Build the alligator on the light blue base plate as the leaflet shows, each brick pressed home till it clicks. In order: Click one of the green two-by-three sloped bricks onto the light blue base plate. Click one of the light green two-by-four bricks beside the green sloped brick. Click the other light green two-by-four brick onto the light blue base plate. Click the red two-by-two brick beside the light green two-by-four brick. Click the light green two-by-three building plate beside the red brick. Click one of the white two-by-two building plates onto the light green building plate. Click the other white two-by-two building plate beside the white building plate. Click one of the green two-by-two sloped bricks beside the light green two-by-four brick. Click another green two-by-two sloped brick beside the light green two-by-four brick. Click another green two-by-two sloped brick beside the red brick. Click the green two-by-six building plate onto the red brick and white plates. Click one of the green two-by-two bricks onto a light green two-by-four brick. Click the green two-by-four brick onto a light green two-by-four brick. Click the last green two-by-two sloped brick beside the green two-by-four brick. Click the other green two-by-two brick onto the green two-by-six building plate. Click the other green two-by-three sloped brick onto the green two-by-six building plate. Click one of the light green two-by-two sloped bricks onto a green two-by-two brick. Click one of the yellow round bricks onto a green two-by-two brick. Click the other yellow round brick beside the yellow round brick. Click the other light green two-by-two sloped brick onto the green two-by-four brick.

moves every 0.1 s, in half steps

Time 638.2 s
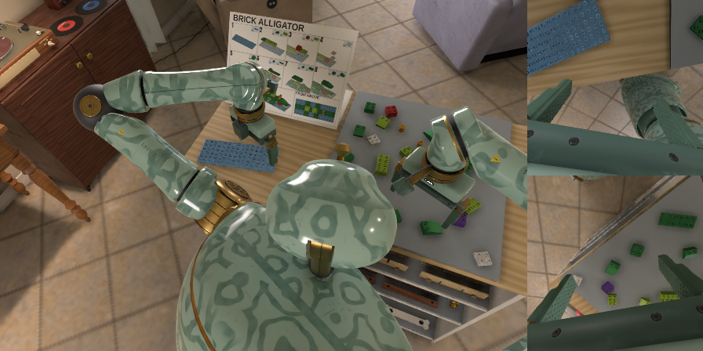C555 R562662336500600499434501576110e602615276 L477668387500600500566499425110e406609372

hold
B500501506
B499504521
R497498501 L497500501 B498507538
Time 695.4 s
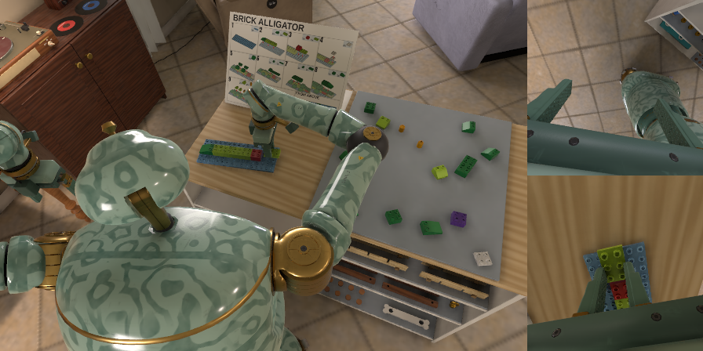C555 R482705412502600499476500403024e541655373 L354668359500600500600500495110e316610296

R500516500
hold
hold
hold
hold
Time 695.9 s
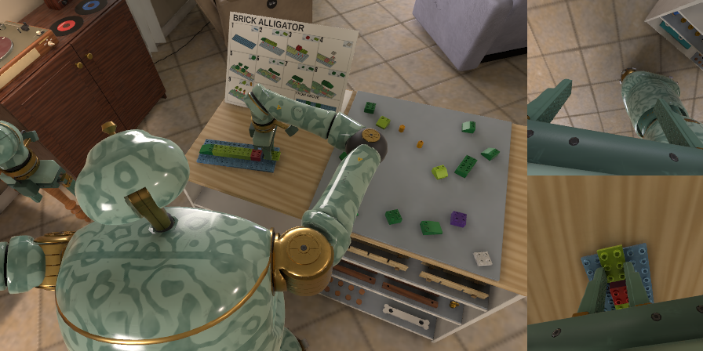C555 R482708412502600499476500403024e541657373 L354668359500600500600500495110e316610296

R492508502
R482514502
R484512501
R493506500
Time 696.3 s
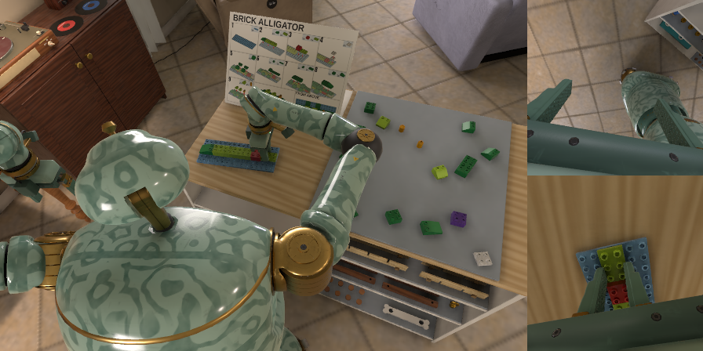C555 R479710412502600499476500403024e539658374 L354668359501600500600499495110e316610296

R500504500
hold
R501504498
R501506498
R501514498
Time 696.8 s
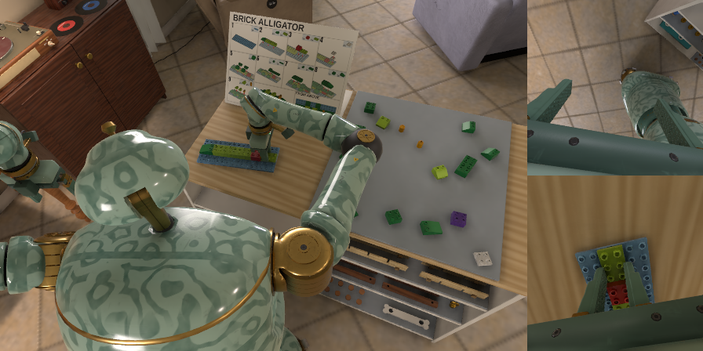C555 R479711412502600499476500403024e539658374 L354668359501600500600499495110e316610296

R501522498
R501522498
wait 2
R501510498
R501504498500500500510
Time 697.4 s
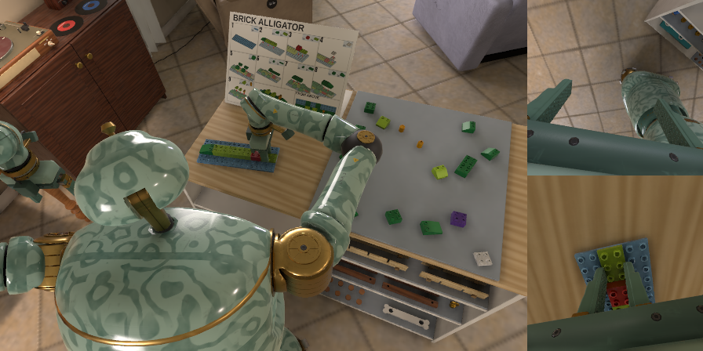C555 R479711412502600500476500403024e539659374 L354668359501600500600499495110e316610297

R501502498500500500509
hold
hold
hold
hold
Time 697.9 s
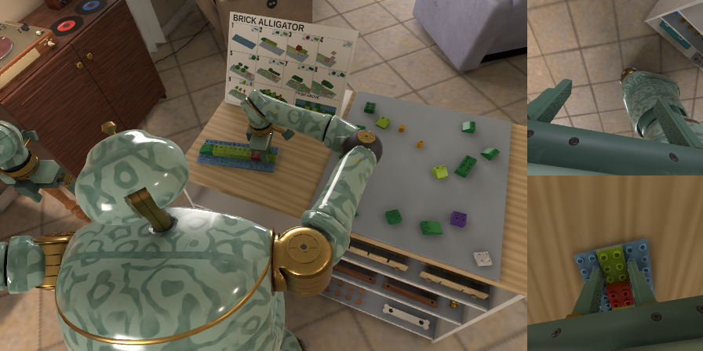C555 R479712412502600500476500403033e539659374 L354668359500600500600500495110e316610296

R501478498
R507456500500498500500
R534452504500492500500
R564460505500488500500
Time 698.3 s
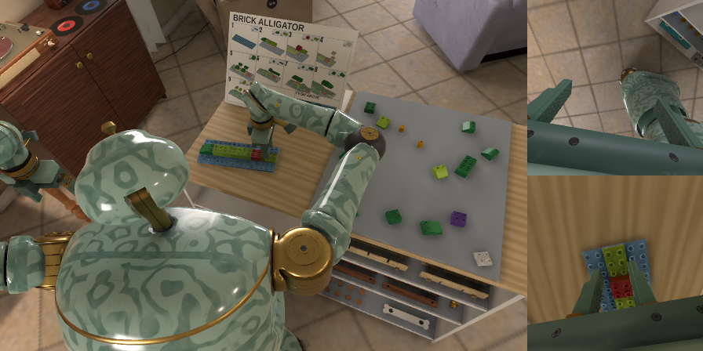C555 R482705413502600500479500402033e541655373 L354668359501600500600499495110e316610296

R588476507500484500500
R600486510500482500500
R601494511500480500500
R604498511500480500510
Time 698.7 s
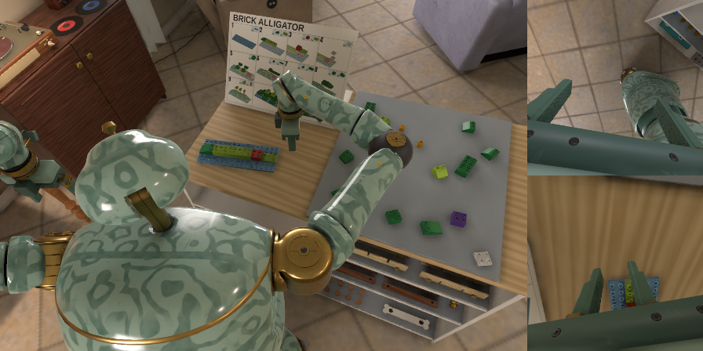C555 R503701415501600500492500400033e553651364 L354668359501600500600499495110e316610296

R604498511500482500500
R602498510500482500500
R604500508501482498500
R604500511501482498500
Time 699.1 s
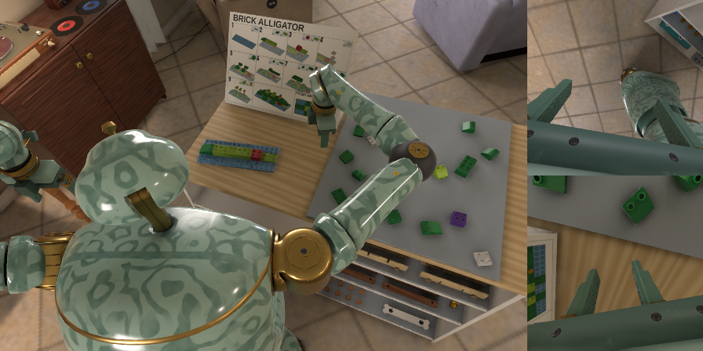C555 R526701417500600500506500400043e561650355 L354668359501600500600499495110e316610296

R604498511500482500500
R602500510500482500500
R596500508501482498500
R591502509501482498500
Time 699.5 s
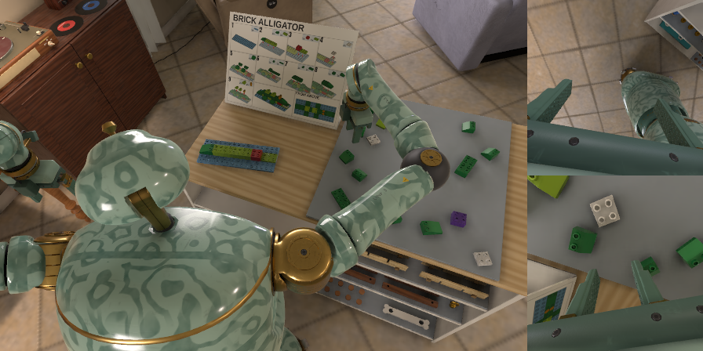C555 R548701419500600500520500402043e565649350 L354668359501600500600499495110e316610296

R576502509501486498500
R563506507501490498500
R543512505501492498500
R523514501500496500500
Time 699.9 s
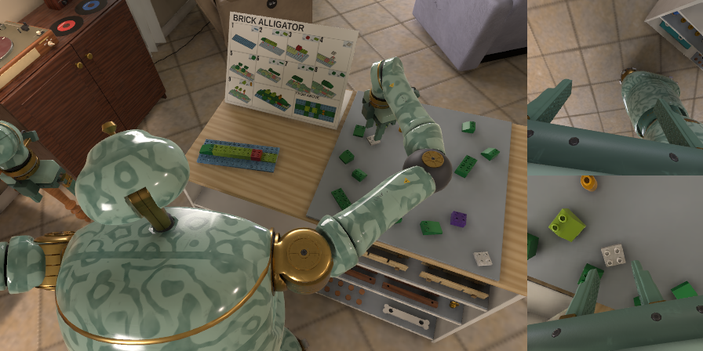C555 R562703421500600500529500404043e566649349 L354668359501600500600499495110e316610296

R510508500
R503502499
hold
hold
